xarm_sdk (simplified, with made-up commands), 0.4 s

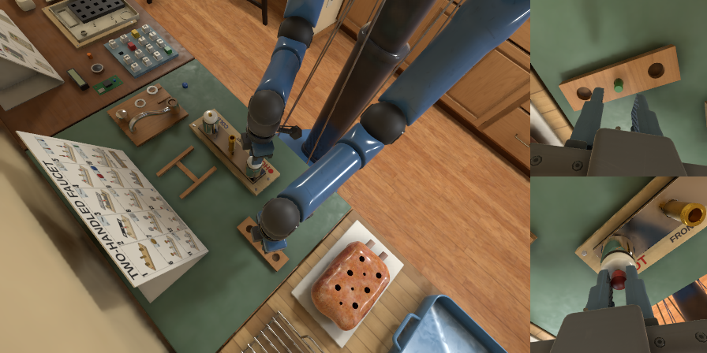R 500 21 1003, 0 0 -100, -50 -87 0, 18. L 629 206 955, 0 0 -100, -50 -86 0, 34. Base. Camera 806 243 1702, -37 -21 -91, -71 69 13
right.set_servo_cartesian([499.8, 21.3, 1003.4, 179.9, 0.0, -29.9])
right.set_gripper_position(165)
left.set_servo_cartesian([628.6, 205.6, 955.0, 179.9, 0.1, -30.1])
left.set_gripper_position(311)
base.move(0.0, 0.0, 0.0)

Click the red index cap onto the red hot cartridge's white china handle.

right.set_servo_cartesian([499.1, 21.9, 998.2, 179.9, -0.1, -29.9])
right.set_gripper_position(82)
left.set_servo_cartesian([628.6, 205.7, 955.0, 179.9, 0.1, -30.1])
base.move(-0.1, 0.1, 0.0)
